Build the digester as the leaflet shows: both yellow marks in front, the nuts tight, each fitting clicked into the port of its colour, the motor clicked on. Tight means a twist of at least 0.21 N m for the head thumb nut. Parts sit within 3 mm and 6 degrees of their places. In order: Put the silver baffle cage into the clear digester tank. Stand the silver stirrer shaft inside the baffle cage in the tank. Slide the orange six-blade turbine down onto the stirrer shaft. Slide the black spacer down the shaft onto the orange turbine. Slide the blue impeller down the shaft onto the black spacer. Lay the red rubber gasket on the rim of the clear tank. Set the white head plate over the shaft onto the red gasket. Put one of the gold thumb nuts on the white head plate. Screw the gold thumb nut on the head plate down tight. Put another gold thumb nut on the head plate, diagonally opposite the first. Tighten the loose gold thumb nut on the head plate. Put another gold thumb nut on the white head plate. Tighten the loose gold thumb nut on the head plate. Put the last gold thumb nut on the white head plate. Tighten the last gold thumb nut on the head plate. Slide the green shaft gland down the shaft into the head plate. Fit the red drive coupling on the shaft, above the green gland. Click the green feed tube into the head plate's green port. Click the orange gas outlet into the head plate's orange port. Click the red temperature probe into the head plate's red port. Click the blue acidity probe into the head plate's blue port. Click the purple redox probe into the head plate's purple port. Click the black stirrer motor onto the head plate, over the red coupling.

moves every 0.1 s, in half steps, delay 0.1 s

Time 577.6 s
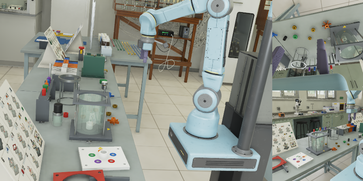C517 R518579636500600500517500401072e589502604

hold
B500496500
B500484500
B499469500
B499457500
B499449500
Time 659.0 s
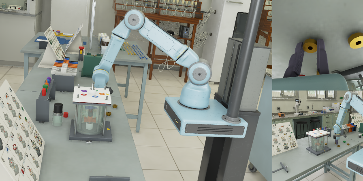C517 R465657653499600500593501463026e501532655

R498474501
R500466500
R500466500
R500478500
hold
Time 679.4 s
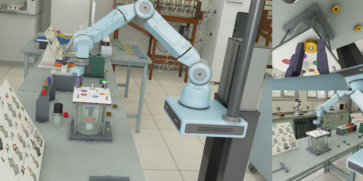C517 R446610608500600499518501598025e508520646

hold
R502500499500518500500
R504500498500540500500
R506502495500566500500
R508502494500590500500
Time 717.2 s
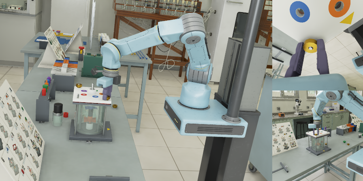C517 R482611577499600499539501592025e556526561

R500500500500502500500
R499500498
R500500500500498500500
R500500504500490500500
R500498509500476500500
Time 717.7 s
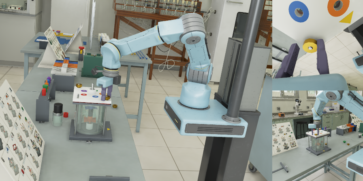C517 R482611577500600499540501592038e555526561

R494500507500450500500
R488500503500424500500
R485500500500404500500
R486498498500392500500
R484498494501384502500
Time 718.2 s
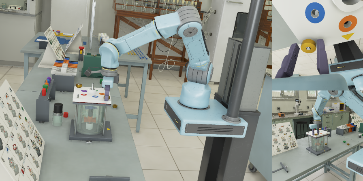C517 R480611578500600499485501599038e551520569

R487500491501392502500
R490500489500410500500
R494500492499432498500
R501500493500458500500
R506500493500480500479
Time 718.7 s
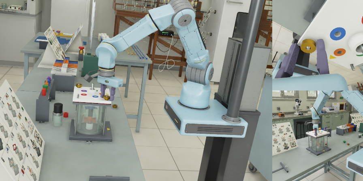C517 R477611576500600499412500548038e545513579

hold
hold
hold
hold
hold
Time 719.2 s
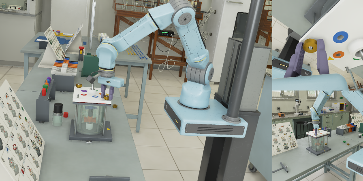C517 R478611575500600499408500540025e545512580

R500500500500506500500
R501500502500520500500
R502500504500530500500
hold
R501500502500510500500
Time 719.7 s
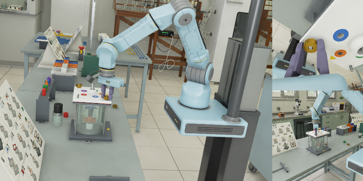C517 R478611575500600499413500549025e546513579

R500500500
hold
R500500500500504500510
R500500500500504500509
hold
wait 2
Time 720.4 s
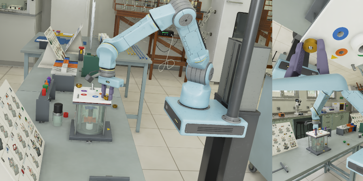C517 R478611575500600499414500552025e546513578

hold
R500496500
R498486501500500500500
R496468502500494500500
R496448506500478500500
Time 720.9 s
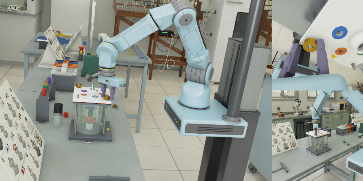C517 R478609575500600499415500553034e546513579

R495438513500458500509
R487448530500436500500
R478462543500420500500
R473474552500412500500
R475480556502412499500
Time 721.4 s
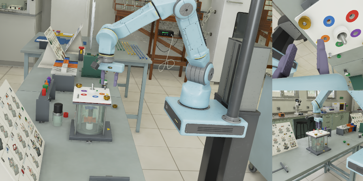C517 R475596581500600499400500508043e546504591

R474486554502412499500
R474490554500412500500
R476498553500412500500
R477506550502410499500
R477514546502412499500
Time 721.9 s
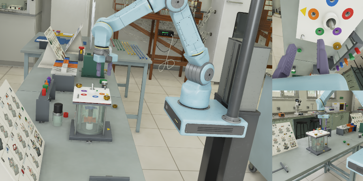C517 R468592597500600500428500431043e539500606

R477520546500412500500
R479524545500412500500
R479530545500410500500e469512534
R480534542500412500500
R482538542500414500500
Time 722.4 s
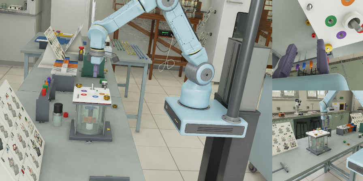C517 R462598610500600500504500400043e530502617

R482542542500412500500
R481548540500410500500
R482550537500412500500
R484556536500412500500
R483562534500412500500
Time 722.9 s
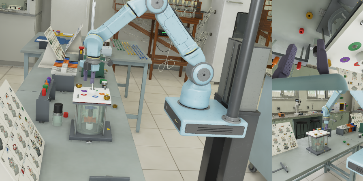C517 R457611621500600500577500437043e521508629

R484568532500412500500
R486578531500412500500
R488588527500414500500
R491598519498420501500
R493596514498430501500
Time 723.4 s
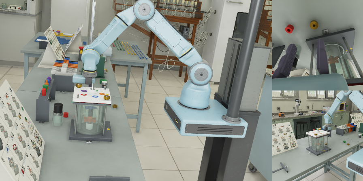C517 R453631630500600501599500515043e508520641

R497574508500452500500
R498546501500474500500
R500520500500490500500
hold
hold
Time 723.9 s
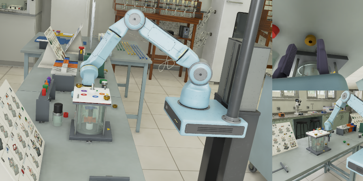C517 R452648631500600500585500552043e500532646

hold
R504508489
R506520480
R505532478498502501500
R501536484
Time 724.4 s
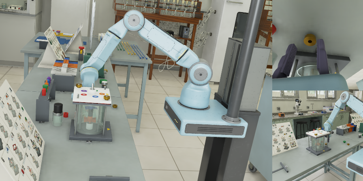C517 R453651629500600500585500552043e500533645

R498530492
R496520495
R497510497
R497502499
hold
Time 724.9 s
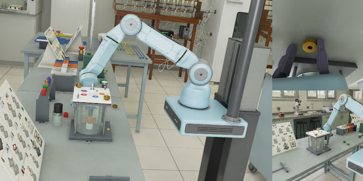C517 R453657627499600499586501552043e497538643

R500500500500500500474
hold
hold
hold
hold
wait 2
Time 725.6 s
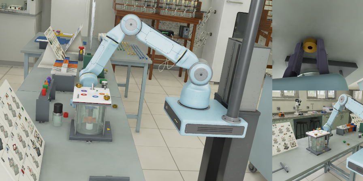C517 R453657627499600499586501552027e497538643

hold
R500498500
R500486500
R500474500
R500466500
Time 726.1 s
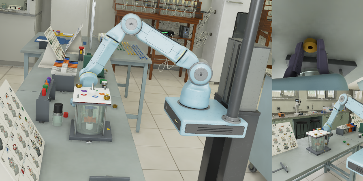C517 R453655627499600499586501552026e497537643

R500466500
R500478500
hold
hold
hold
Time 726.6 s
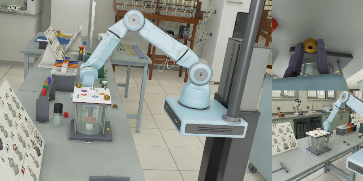C517 R453649627499600499586501552026e500533644

R502484504500498500500
R504464509500494500500
R507432515500490500500
R506406517500486500500
R508390512500480500500
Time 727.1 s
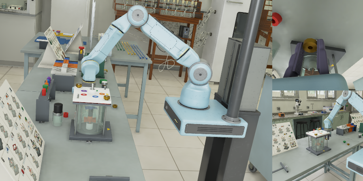C517 R453639629499600499583501556026e503527646

R509386500500472500500
R506386480501466497500e550442499
R502392457501460497500e542454487
R499410428500452500500e528470476
R496430407500448500500
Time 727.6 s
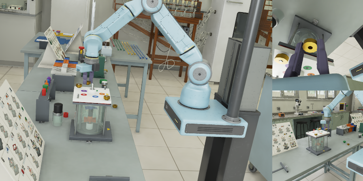C517 R455608624499600499561501579026e517511648

R492456393500448500500
R491474385500450500500
R491486381500452500500
R491492381500452500500
R490498388500452500500
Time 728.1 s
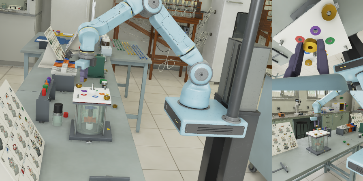C517 R453599593499600499517501599026e515512636

R491504396500456500500
R495512427500468500500
R496518458498480501500
R497512484498492501500
R500504496500498500500
